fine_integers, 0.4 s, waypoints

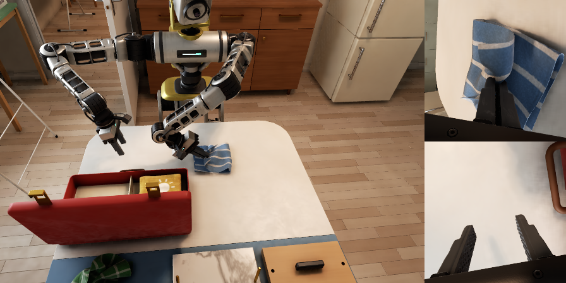R 359 -288 70, 0 24 -97, 100 0 0, 53. L 396 31 33, 1 79 -62, 0 -62 -79, 3. Base. Camera 1170 -54 841, -72 10 -68, 11 99 3
35948,-28818,6977,-20934,-20936,-2615,5315,39620,3090,3334,-22339,107,-85,290,0,0,0

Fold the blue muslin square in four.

35947,-28812,6985,-20934,-20938,-2617,5315,39586,3221,3447,-22334,66,47,2807,-6,1,-1
